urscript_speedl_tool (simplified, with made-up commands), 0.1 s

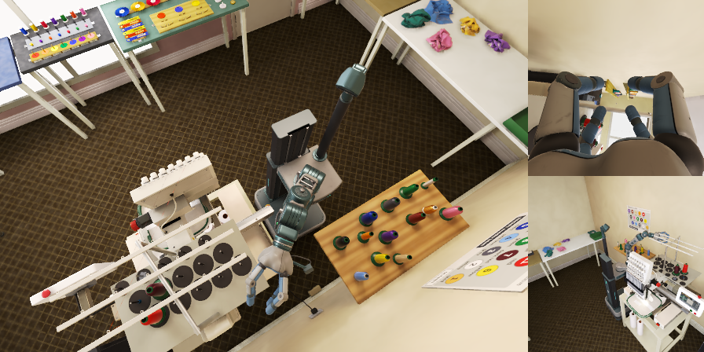R -1 818 -55, -37 20 -91, -69 -71 13, 59, tips 0 -40 157, 40 0 157, 0 38 158, -39 0 157. Base. Camera 1338, 1 93 38, 100 -1 0

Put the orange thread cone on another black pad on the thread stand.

speedl(in_tool([0.129, -0.135, -0.163, 0.62, 0.10, -0.13]), a=5)
rq_move(175)
set_thumb([0.000, 0.015, -0.006])
set_index([-0.013, 0.000, -0.006])
set_middle([0.000, -0.018, -0.006])
set_ring([0.018, 0.000, -0.006])
set_base([0.000, 0.000, 0.00])
